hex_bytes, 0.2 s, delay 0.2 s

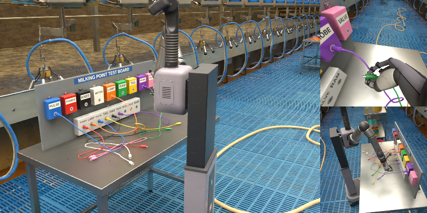R -48 551 2051, -61 74 28, 72 36 59, 2, tips 13 28 104, 21 49 105, 5 38 53, -8 36 47. Base. Camera 1530, 0 30 95, 100 0 0

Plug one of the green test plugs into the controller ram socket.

80687DA3783E7DE7B9FFF7EA809801800800800800800800800800800800800800
